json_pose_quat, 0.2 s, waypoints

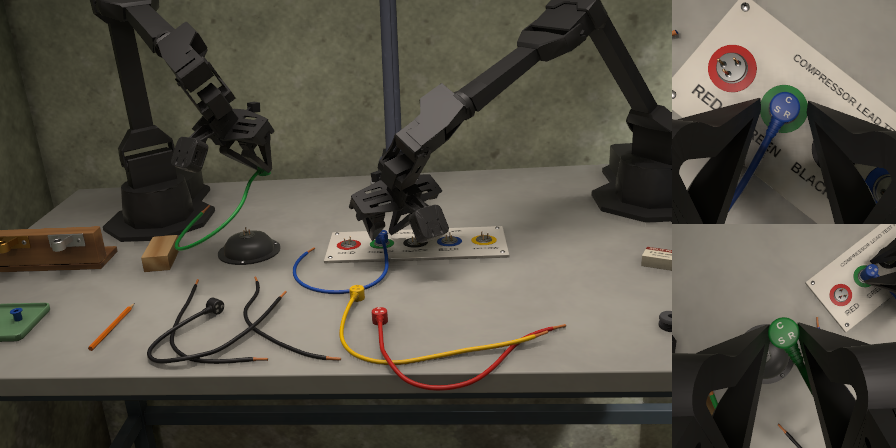R 229 -208 155, -40 30 -86, 57 82 2, 21. L 231 -13 28, -41 -29 -86, -57 82 0, 36. Camera 1382 81 511, -92 -14 -37, -11 99 -9
{"right": {"position": [0.229, -0.208, 0.155], "rotation": [0.247, -0.288, -0.921, -0.088], "gripper": 0.021}, "left": {"position": [0.231, -0.013, 0.028], "rotation": [0.248, 0.291, -0.921, 0.079], "gripper": 0.036}}

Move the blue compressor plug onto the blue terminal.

{"right": {"rotation": [0.247, -0.289, -0.921, -0.088], "gripper": 0.011}, "left": {"position": [0.231, -0.013, 0.026]}}
